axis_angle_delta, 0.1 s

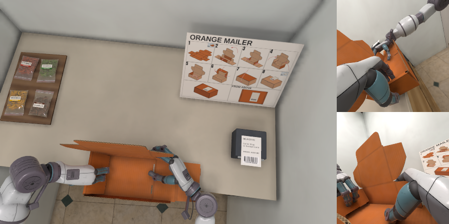R 874 -106 919, 15 90 -42, 85 10 52, 65, tips 23 17 153, 30 101 155, 6 103 154. L 805 116 937, 15 -2 -99, -14 99 -4, 47, tips 22 -28 153, 30 -93 155, 5 -96 154. Base. Camera 782 -181 1895, 31 4 -95, 12 -99 0

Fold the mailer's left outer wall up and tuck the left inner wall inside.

right position: -0.1 0.2 -1.1; rotation: -0.55 -0.83 0.06 1.2; gripper: 8.5; thumb: -1.5 -1.9 -0.3; index: 0.1 0.0 0.0; middle: 0.0 0.0 0.0
left position: 1.9 0.3 -0.9; rotation: 0.29 -0.75 -0.59 5.1; gripper: 4.3; thumb: 0.0 -0.4 0.0; index: 0.0 0.0 0.0; middle: 0.0 0.0 0.0
base: 0.0 0.0 0.0
